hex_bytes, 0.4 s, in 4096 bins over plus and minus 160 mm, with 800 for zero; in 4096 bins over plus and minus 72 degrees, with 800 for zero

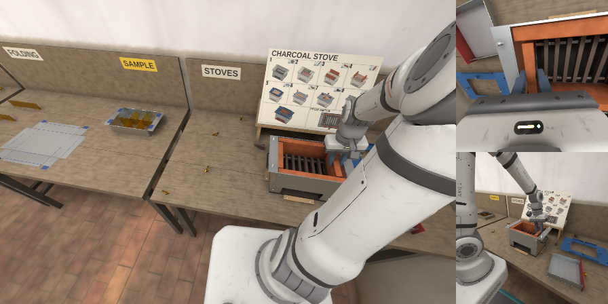R 396 518 365, 18 98 -3, -97 18 18, 25. Base. Camera 674, 0 78 62, 100 0 0

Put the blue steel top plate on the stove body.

7FF7F77D5800800800C69800800800
